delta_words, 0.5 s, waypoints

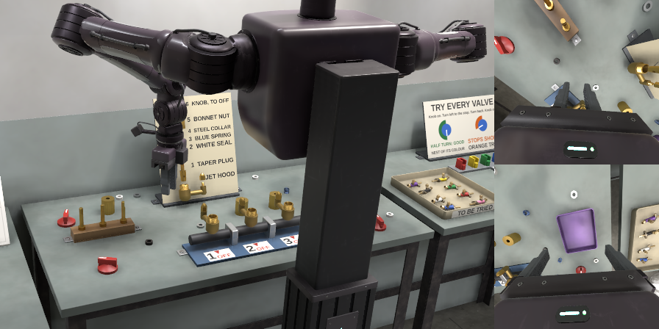R 357 722 1855, 0 100 0, 94 0 34, 110. L -154 757 1576, 0 100 0, 34 0 94, 27. Base. Camera 896, 2 40 92, 100 -6 0

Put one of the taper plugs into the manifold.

R right 0 L left 119 down 24 away 5 ccw 26 B500500500
